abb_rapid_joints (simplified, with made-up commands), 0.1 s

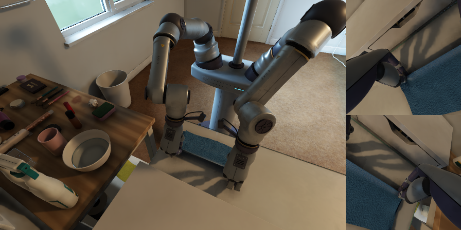R joints -13 65 60 150 -46 -155, 616 -11 767, -34 -2 -94, 94 7 -34, 0, tips 17 42 137, 23 56 138, 6 53 138, -12 53 134. L joints -6 50 97 -56 29 59, 596 193 766, -33 -4 -94, -93 -12 34, 3, tips 14 -49 135, 23 -58 139, 6 -78 138, -15 -82 133. Camera 924 191 1358, -56 -40 -73, -54 84 -5
T_ROB_R: MoveAbsJ [-12.7,65.1,59.8,149.6,-45.7,-154.9], v10, fine, tool0;
T_ROB_R: g_MoveTo 0.0;
T_ROB_R: Set_thumb [16.8,42.1,136.8];
T_ROB_R: Set_index [22.8,55.5,138.2];
T_ROB_R: Set_middle [5.5,53.1,137.6];
T_ROB_R: Set_ring [-11.9,52.5,133.8];
T_ROB_L: MoveAbsJ [-5.8,49.9,96.7,-55.7,28.6,58.6], v10, fine, tool0;
T_ROB_L: g_MoveTo 2.9;
T_ROB_L: Set_thumb [13.6,-48.7,135.1];
T_ROB_L: Set_index [23.0,-58.4,139.0];
T_ROB_L: Set_middle [5.5,-77.7,137.7];
T_ROB_L: Set_ring [-14.5,-81.5,133.5];

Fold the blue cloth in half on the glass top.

T_ROB_R: MoveAbsJ [-12.7,64.9,60.0,149.4,-45.5,-154.8], v10, fine, tool0;
T_ROB_R: Set_thumb [19.7,72.5,123.2];
T_ROB_R: Set_index [20.8,35.3,129.5];
T_ROB_R: Set_middle [5.5,45.4,133.6];
T_ROB_R: Set_ring [-12.4,53.1,133.9];
T_ROB_L: MoveAbsJ [-5.3,49.2,99.0,-61.1,27.1,63.5], v300, fine, tool0;
T_ROB_L: g_MoveTo 0.0;
T_ROB_L: Set_thumb [20.3,-74.1,123.0];
T_ROB_L: Set_index [20.7,-36.2,129.1];
T_ROB_L: Set_middle [5.5,-77.3,137.8];
T_ROB_L: Set_ring [-14.8,-81.5,133.5];
